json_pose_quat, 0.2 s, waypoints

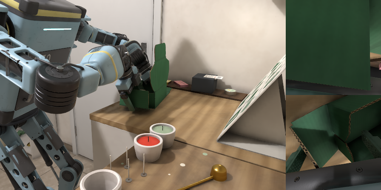R 440 75 899, 24 43 -87, 9 88 46, 110. L 509 286 872, 63 -5 -77, 8 100 0, 2. Base. Camera 678 -759 1185, -24 92 -30, 97 25 1
{"right": {"position": [0.440, 0.075, 0.899], "rotation": [0.106, 0.071, 0.964, 0.232], "gripper": 0.110}, "left": {"position": [0.509, 0.286, 0.872], "rotation": [0.337, 0.038, 0.941, -0.012], "gripper": 0.002}, "base": [0.000, 0.000, 0.000]}

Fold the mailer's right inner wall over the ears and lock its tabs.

{"right": {"position": [0.443, 0.088, 0.915], "rotation": [0.126, 0.076, 0.960, 0.239]}, "left": {"position": [0.507, 0.282, 0.860], "rotation": [0.332, 0.040, 0.942, -0.016], "gripper": 0.000}}
